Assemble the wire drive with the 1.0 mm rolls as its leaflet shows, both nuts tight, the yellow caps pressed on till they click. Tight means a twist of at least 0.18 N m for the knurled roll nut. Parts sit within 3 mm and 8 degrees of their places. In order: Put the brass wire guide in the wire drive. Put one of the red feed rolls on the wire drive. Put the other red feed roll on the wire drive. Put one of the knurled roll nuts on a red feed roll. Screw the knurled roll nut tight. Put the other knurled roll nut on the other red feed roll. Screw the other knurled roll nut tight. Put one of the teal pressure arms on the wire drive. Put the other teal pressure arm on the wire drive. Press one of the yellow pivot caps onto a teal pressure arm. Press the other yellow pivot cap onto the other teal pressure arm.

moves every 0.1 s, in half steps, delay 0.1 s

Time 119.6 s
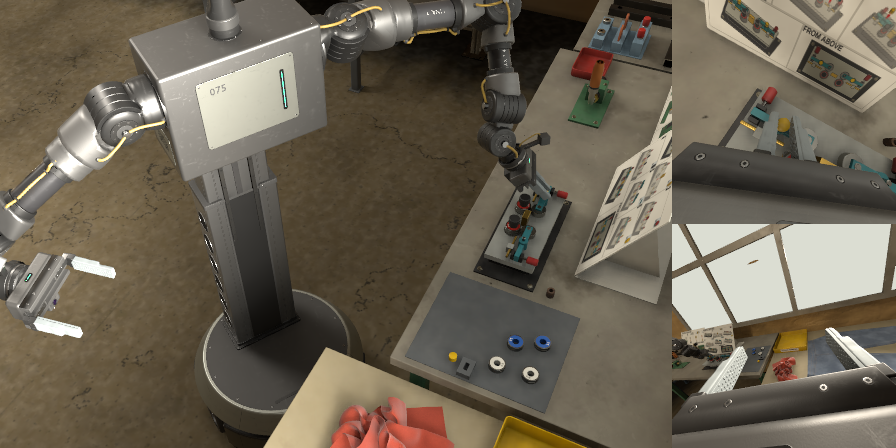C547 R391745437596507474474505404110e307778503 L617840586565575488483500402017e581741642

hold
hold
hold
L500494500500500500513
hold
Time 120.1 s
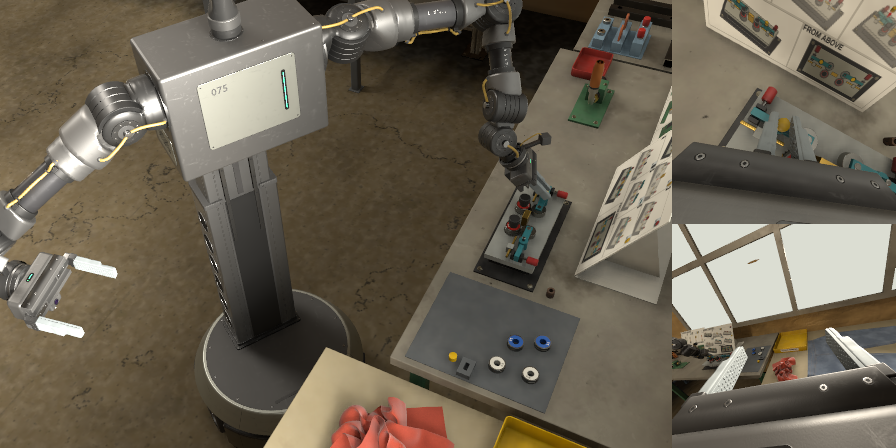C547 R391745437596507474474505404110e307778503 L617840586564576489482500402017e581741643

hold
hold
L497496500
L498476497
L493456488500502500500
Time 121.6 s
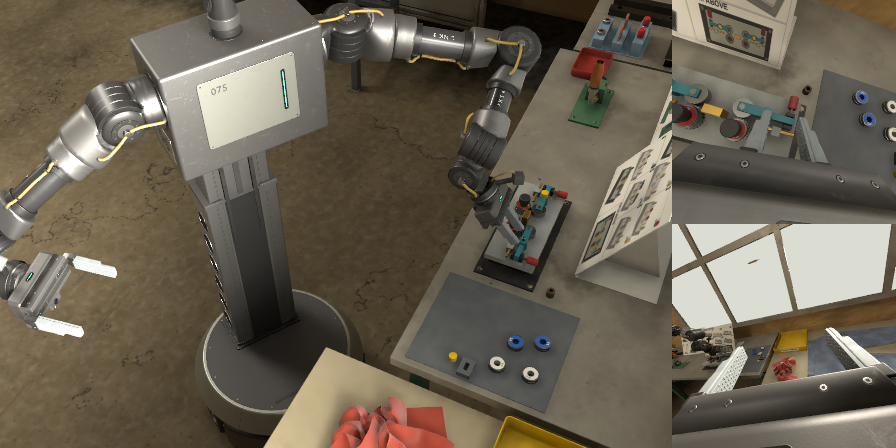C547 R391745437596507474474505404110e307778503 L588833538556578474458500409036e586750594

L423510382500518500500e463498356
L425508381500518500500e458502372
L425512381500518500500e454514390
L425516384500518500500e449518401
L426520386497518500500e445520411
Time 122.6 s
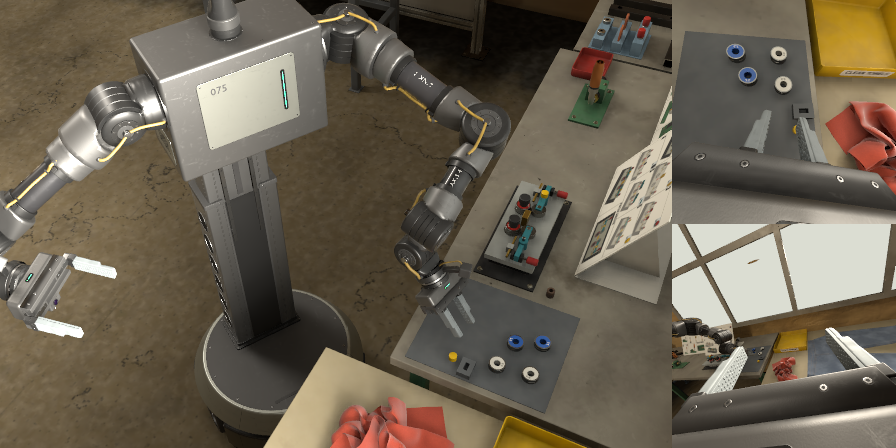C547 R391745437596507474474505404110e307778503 L553843484547578458434500425036e563758548

L490532483497504500500
L499512496
hold
hold
hold
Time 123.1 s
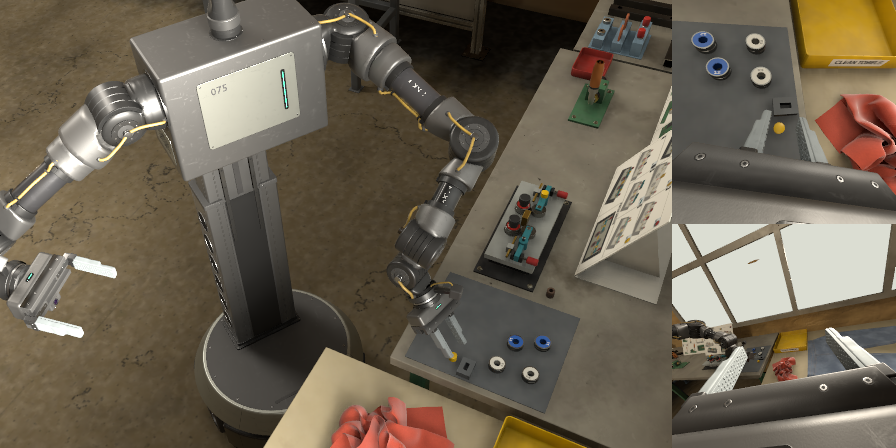C547 R391745437596507474474505404110e307778503 L550849478546577456431500428036e559762545

L501520502
L501538502
L500546503
L500538500
L498524501
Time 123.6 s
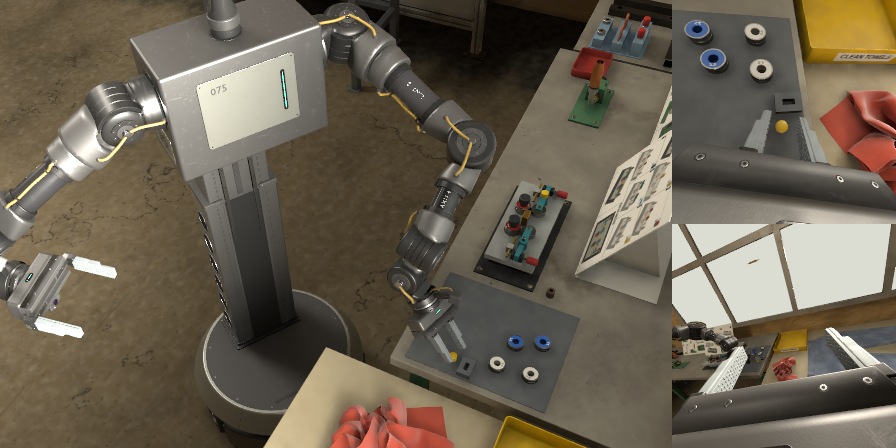C547 R391745437596507474474505404110e307778503 L550855478546577456431500428036e558765545

hold
hold
L500498500500500500464
hold
hold
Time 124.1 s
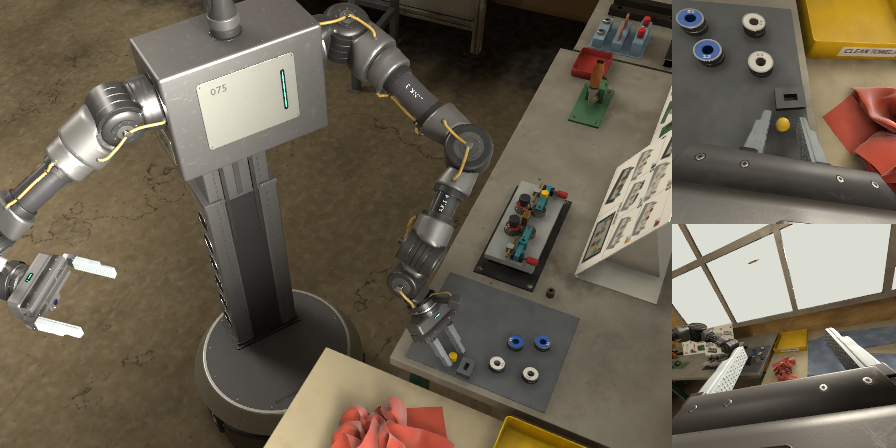C547 R391745437596507474474505404110e307778503 L550858478546577456431500428025e557766545

hold
hold
hold
L501476502
L505450506
L517426523500498500500
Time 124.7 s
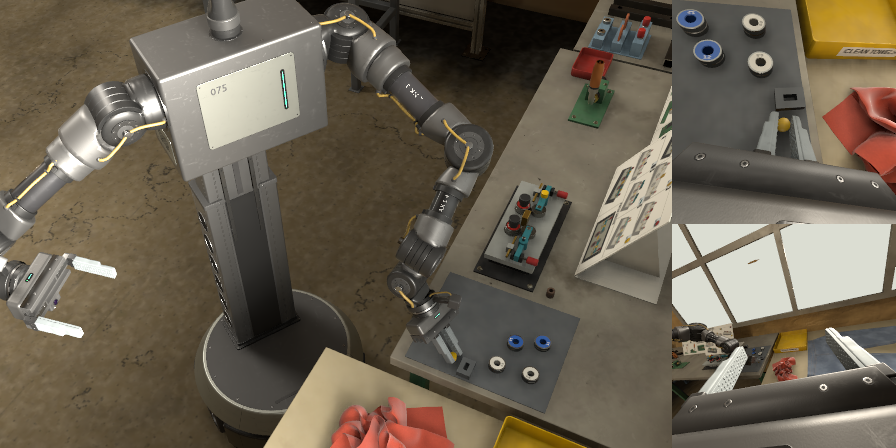C547 R391745437596507474474505404110e307778503 L549857478546577456431500428017e557766545

L529422543500496500500e543456528
L547426564500492500500
L559442583503490500500
L569458598503490500500
L573470603500488500500
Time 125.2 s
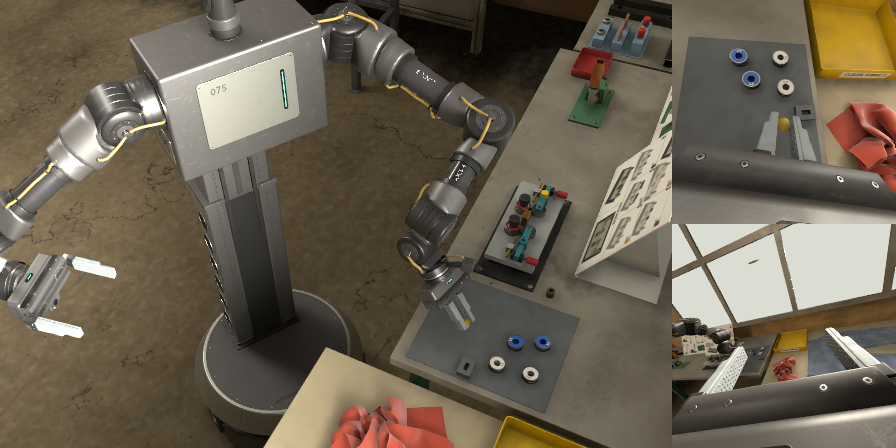C547 R391745437596507474474505404110e307778503 L558839490548577458434500425017e569756555

L575478606500488500500
L573484605500488500500e551476599
L574486607502490499500e545474608
L573488605502490499500e539476618
L573490605501488502500e533478630
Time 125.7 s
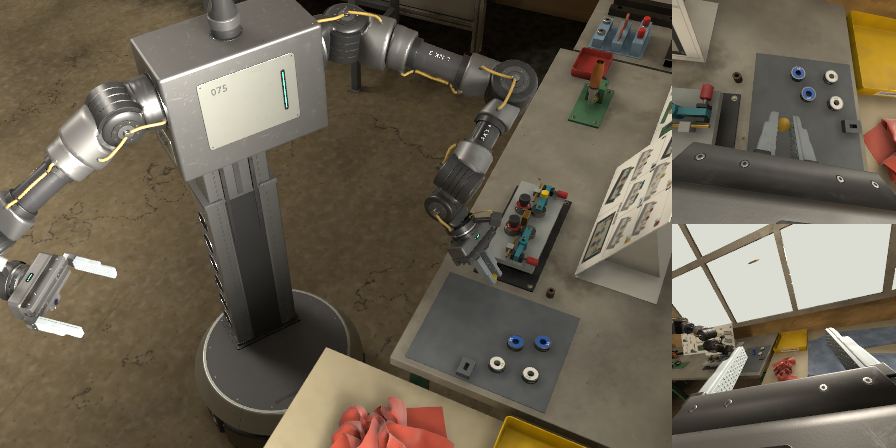C547 R391745437596507474474505404110e307778503 L576833516552577462441500419017e582750579

L571494607500488500500e525482635
L570498605500490500500e515482638
L566502596500492500500e504480626
L552514574500492500500e498492598
L533520548e495502564
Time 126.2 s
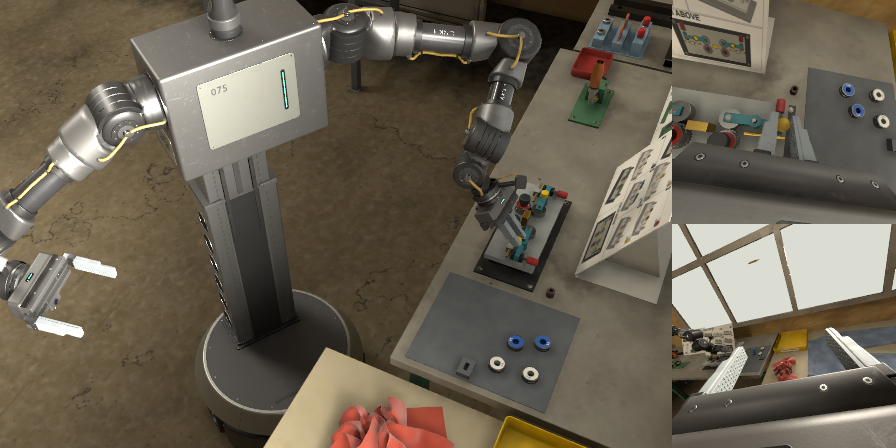C547 R391745437596507474474505404110e307777503 L595832544555577468450500414017e587745616

L518516524499498498500e496502532
L508506507
hold
hold
hold
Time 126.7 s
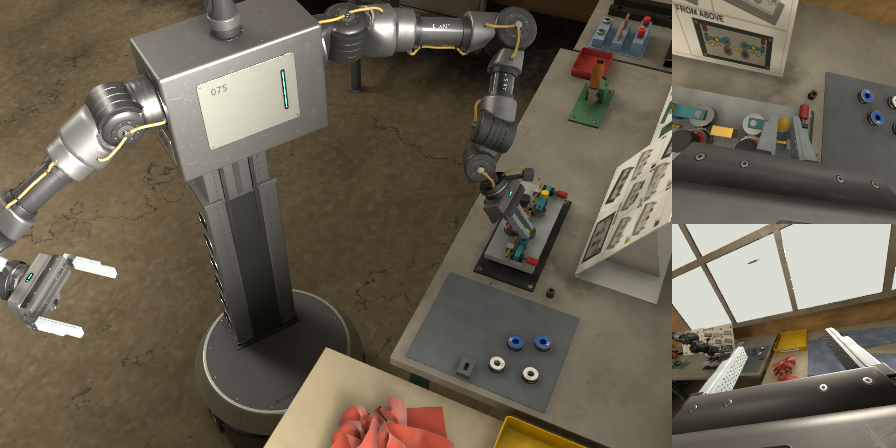C547 R391745437596507474474505404110e307778503 L598835548556577468451500413017e587745620

L500508503
L500516503
L501518502
L500516500
L500514500
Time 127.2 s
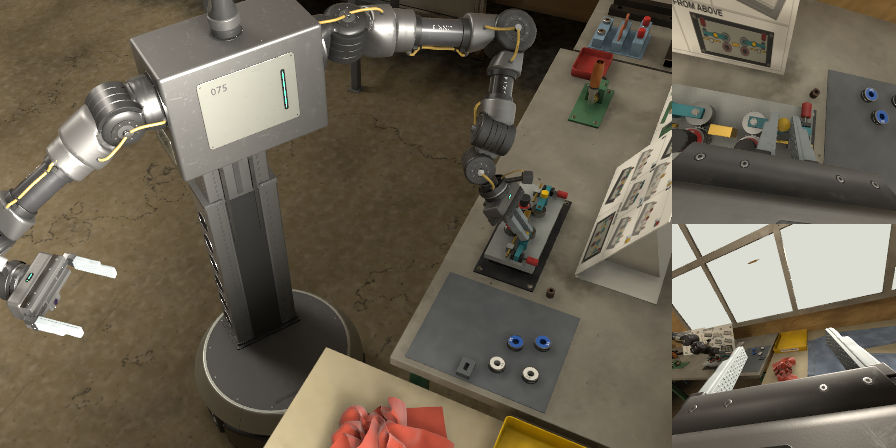C547 R391745437596507474474505404110e307778503 L598838549556577469451500413017e587746620

L498514501
L500512500
L500512500
L500512500
hold
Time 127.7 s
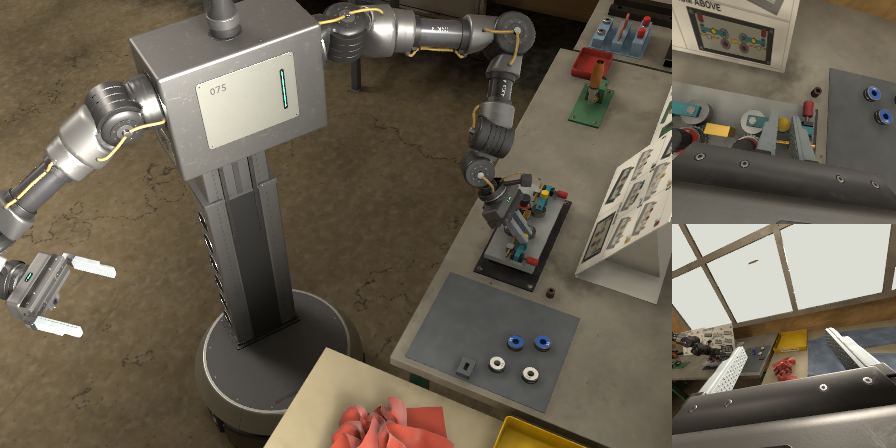C547 R391745437596507474474505404110e307778503 L598840549557576468451500413017e586747619

L500504503
L500496503
hold
hold
hold
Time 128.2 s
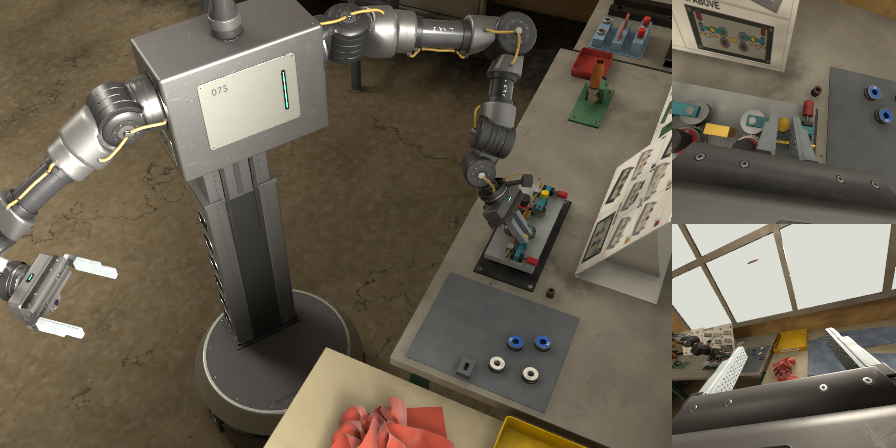C547 R392745437596507474474505404110e307778503 L598840549556577468451500413017e586747620

hold
hold
L498494501500500500513
hold
hold
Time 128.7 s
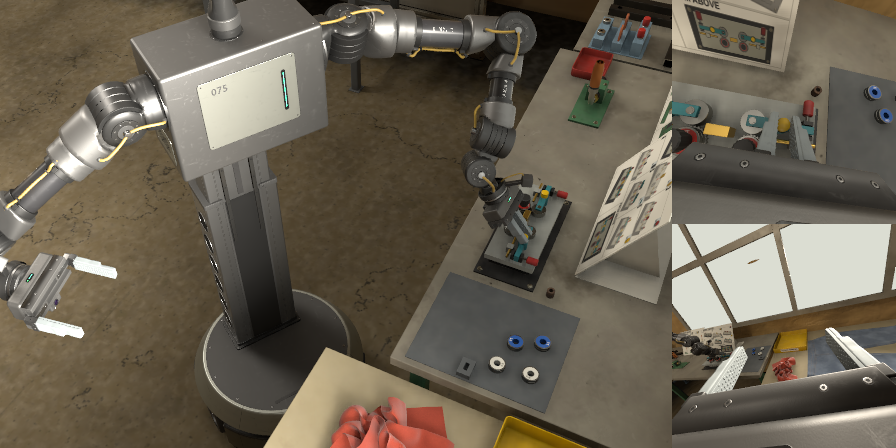C547 R392745437596507474474505404110e307778503 L598840549555577468451500413017e586747620

hold
L498500501
hold
L502492499
L502472499
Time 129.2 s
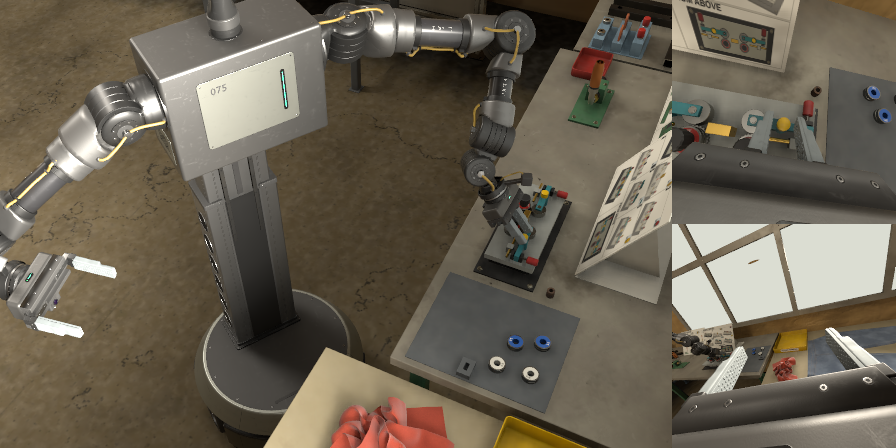C547 R391745437596507474474505404110e307778503 L598839549556577468451500413030e586747620

L500450500
L498432501
L500420500500500500540
L502416499500498500540
L503422500500498500540
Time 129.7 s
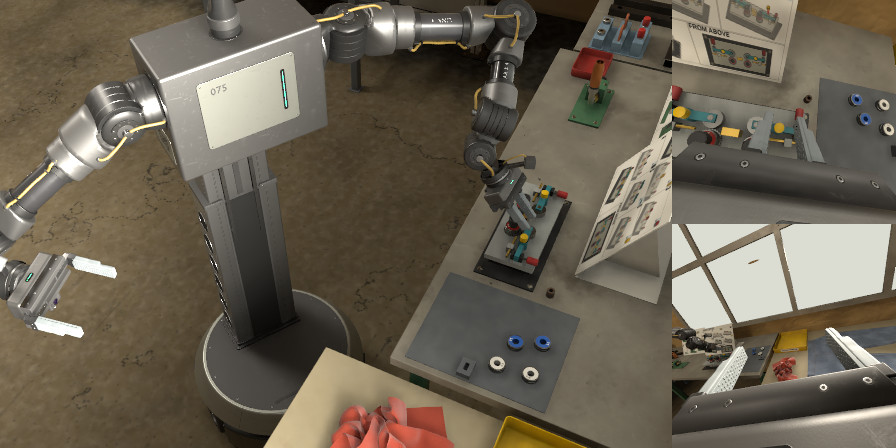C547 R391745437596507474474505404110e307778503 L598824549556577468451499413030e587742622

L502438499503500500540
L501460502503500500540
L500482500500500500540
L500496500500500500536
hold
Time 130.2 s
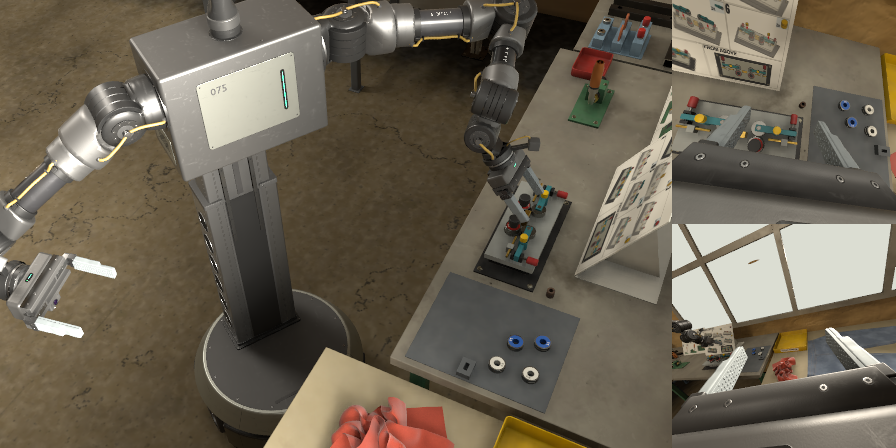C547 R391745437596507474474505404110e307778503 L598813549556577468451500413096e587737623

hold
hold
hold
hold
hold
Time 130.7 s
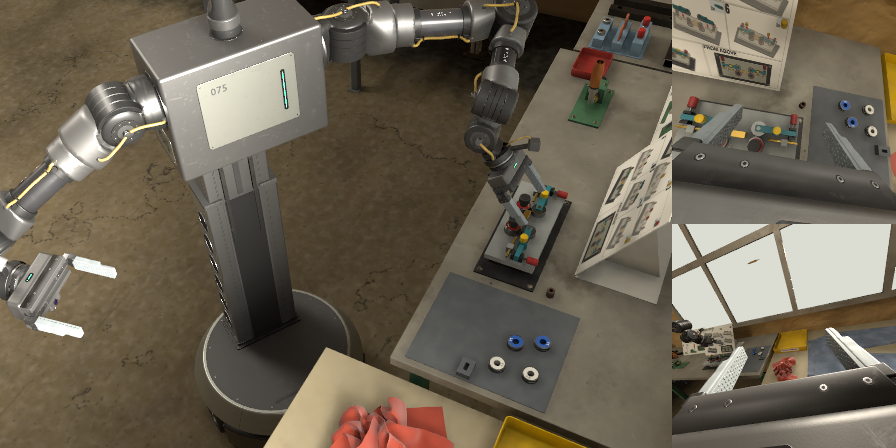C547 R391745437596507474474505404110e307778503 L598813549556577468451500413110e587737622

hold
hold
hold
hold
hold
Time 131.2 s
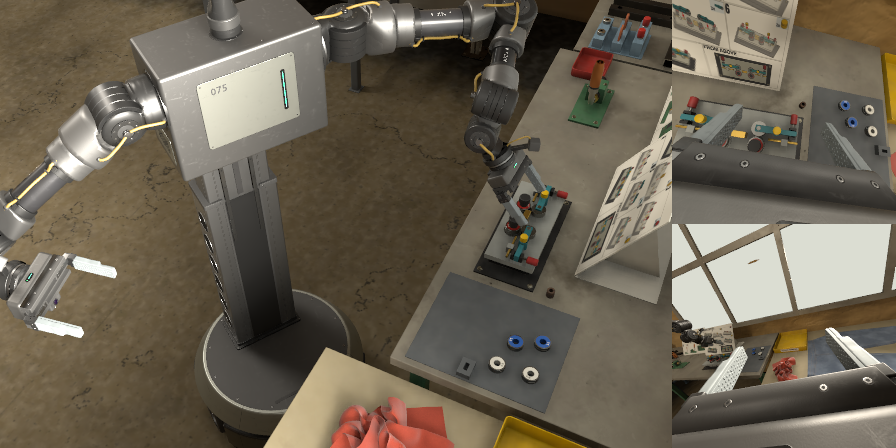C547 R391745437596507474474505404110e307778503 L598813549556577468451500413110e587737622

done
